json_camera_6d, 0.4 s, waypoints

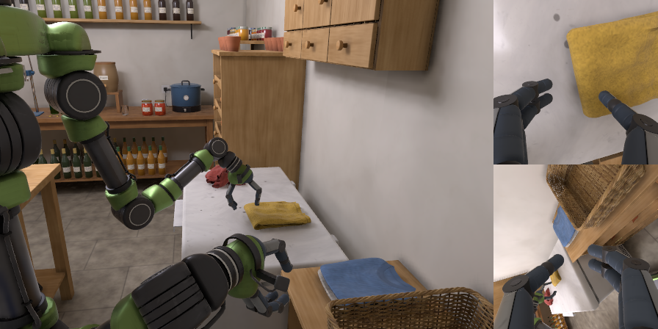R 59 199 606, 57 43 70, -31 90 -30, 34, tips 0 -26 146, 12 25 146, -12 25 147. L -5 143 1317, 16 92 37, 99 -12 -12, 65, tips 0 42 146, 12 -41 146, -12 -41 147. Base. Camera 1484, 1 -95 -32
{"right": {"position": [0.059, 0.199, 0.606], "rotation": [0.761, 0.050, -0.646, -0.314, 0.901, -0.300], "gripper": 0.034, "thumb": [0.000, -0.026, 0.146], "index": [0.012, 0.025, 0.146], "middle": [-0.012, 0.025, 0.147]}, "left": {"position": [-0.005, 0.143, 1.317], "rotation": [0.065, -0.380, 0.923, 0.985, -0.123, -0.120], "gripper": 0.065, "thumb": [0.000, 0.042, 0.146], "index": [0.012, -0.041, 0.146], "middle": [-0.012, -0.041, 0.147]}, "base": [0.000, 0.000, 0.000]}

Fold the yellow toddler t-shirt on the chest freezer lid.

{"right": {"position": [0.059, 0.199, 0.606], "rotation": [0.761, 0.051, -0.646, -0.314, 0.901, -0.299], "gripper": 0.034, "thumb": [0.000, -0.026, 0.146], "index": [0.012, 0.024, 0.147], "middle": [-0.012, 0.025, 0.147]}, "left": {"position": [0.008, 0.172, 1.330], "rotation": [-0.228, -0.324, 0.918, 0.971, -0.139, 0.192], "gripper": 0.066, "thumb": [0.000, 0.042, 0.146], "index": [0.012, -0.041, 0.146], "middle": [-0.012, -0.041, 0.147]}, "base": [0.000, 0.000, 0.000]}
